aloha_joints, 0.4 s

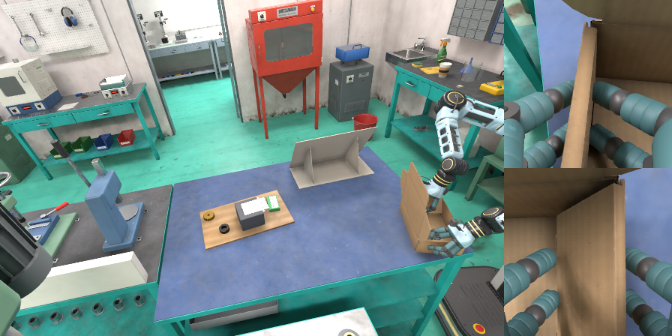R joints 114 36 -126 121 -111 60 11, 468 -119 44, 41 1 -91, -16 -98 -8, 45, tips 18 -30 130, 19 31 130, -19 32 130, -19 -30 130. L joints 108 24 -134 122 -152 66 31, 511 84 32, 77 -4 -64, -6 -100 -1, 3, tips 19 8 127, 19 -11 129, -19 -13 129, -19 6 126. Torso joints 673. Base. Camera 1070 717 936, 9 -81 -58, -99 -2 -13
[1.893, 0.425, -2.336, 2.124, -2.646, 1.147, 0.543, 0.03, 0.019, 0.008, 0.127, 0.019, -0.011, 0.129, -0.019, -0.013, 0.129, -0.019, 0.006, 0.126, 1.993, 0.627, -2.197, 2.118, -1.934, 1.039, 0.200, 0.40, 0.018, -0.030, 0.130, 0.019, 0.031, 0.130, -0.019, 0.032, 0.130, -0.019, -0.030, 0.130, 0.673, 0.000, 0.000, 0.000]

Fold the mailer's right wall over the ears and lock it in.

[1.875, 0.443, -2.356, 2.121, -2.711, 1.120, 0.562, 0.00, 0.018, -0.001, 0.122, 0.019, 0.013, 0.115, -0.019, 0.012, 0.115, -0.019, -0.013, 0.115, 1.974, 0.542, -2.245, 2.142, -2.134, 1.132, 0.365, 0.16, 0.018, -0.018, 0.129, 0.019, 0.013, 0.127, -0.019, 0.013, 0.127, -0.019, -0.014, 0.128, 0.672, 0.000, 0.000, 0.000]
